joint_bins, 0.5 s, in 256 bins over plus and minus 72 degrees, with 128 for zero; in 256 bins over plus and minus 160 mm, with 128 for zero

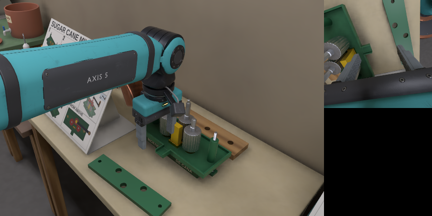R joints -16 -23 122 0 80 -78, 411 102 137, 1 0 -100, -100 -7 -1, 80. Base. Camera 88 -318 591, 51 64 -57, 80 -60 4

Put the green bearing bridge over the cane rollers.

120 120 146 129 119 125 186 128 128 128
